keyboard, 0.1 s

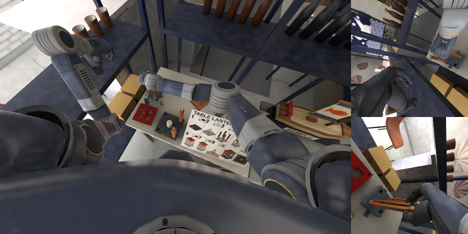R -158 605 490, 22 82 53, -92 0 39, 17, tips 15 31 124, 23 62 125, 6 62 125, -10 40 63, -21 39 56. L -329 404 459, -39 87 31, -61 1 -79, 36, tips 15 -21 124, 24 -72 125, 6 -72 125, -10 -40 66, -21 -39 59. Base. Head 8 67. Camera 806, 0 92 39, 100 0 0

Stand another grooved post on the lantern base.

R> r12 s1 q1 x15 little 0 1 -1 L> x1
